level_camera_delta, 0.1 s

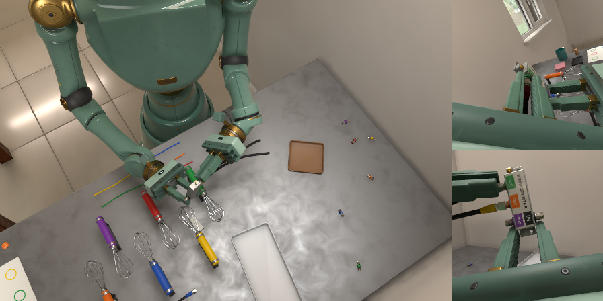R -98 1107 354, 75 -30 -59, -65 -17 -74, 25. L -64 1040 386, -56 -3 -83, -64 65 41, 11. Base. Camera 1337, 0 92 40, 100 0 0

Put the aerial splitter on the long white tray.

R501500500500500500475 L498502501477495474497
